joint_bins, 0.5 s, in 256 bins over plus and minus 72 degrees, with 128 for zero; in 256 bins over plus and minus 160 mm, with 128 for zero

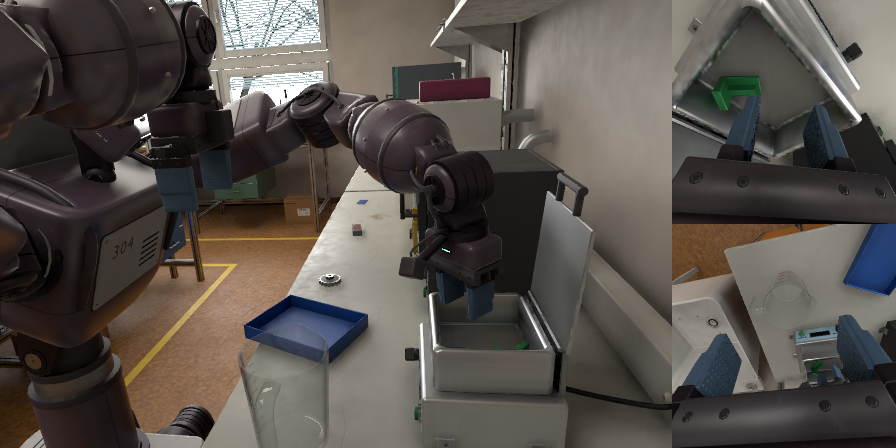R joints 133 80 -66 132 -50 97 -94, 431 -159 1216, 0 0 -100, 0 100 0, 94. L joints 131 24 -108 60 -62 76 -87, 759 -71 1025, 8 7 -99, -61 79 1, 44. Torso joints 154. Camera 690 -676 1336, -17 94 -30, 99 15 -7

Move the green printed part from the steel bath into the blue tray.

128 128 128 128 128 128 128 255 123 130 137 129 119 130 43 101 128
